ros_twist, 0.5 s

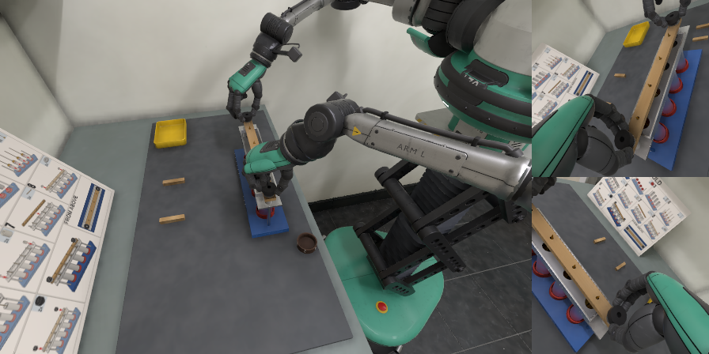R 535 -229 158, 0 1 -100, 94 35 0, 23, tips 13 29 124, 23 67 125, 6 67 125, -10 41 57, -22 41 52. L 537 51 160, -1 1 -100, -77 64 1, 22, tips 15 -27 124, 24 -64 125, 6 -65 125, -10 -41 58, -21 -40 52. Base. Camera 619 401 551, -15 -69 -71, -98 21 0

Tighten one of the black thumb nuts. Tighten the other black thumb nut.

right_twist: {linear: {x: 0.000, y: 0.000, z: 0.000}, angular: {x: 0.00, y: 0.00, z: -1.71}}
right_gripper: {position: 0.008}
right_thumb: {thumb_x: 0.001, thumb_y: -0.002, thumb_z: 0.000}
right_index: {index_x: -0.001, index_y: -0.004, index_z: 0.001}
right_middle: {middle_x: 0.000, middle_y: 0.000, middle_z: 0.000}
right_ring: {ring_x: 0.001, ring_y: 0.005, ring_z: -0.003}
right_little: {little_x: 0.000, little_y: 0.000, little_z: 0.000}
left_twist: {linear: {x: 0.002, y: 0.000, z: 0.002}, angular: {x: -0.01, y: 0.01, z: -1.70}}
left_gripper: {position: 0.008}
left_thumb: {thumb_x: 0.000, thumb_y: 0.000, thumb_z: 0.000}
left_index: {index_x: 0.000, index_y: 0.000, index_z: 0.000}
left_middle: {middle_x: 0.000, middle_y: 0.000, middle_z: 0.000}
left_ring: {ring_x: 0.001, ring_y: -0.005, ring_z: -0.004}
left_little: {little_x: -0.002, little_y: -0.003, little_z: -0.004}
cmd_vel: {linear: {x: 0.000, y: 0.000}, angular: {z: 0.000}}
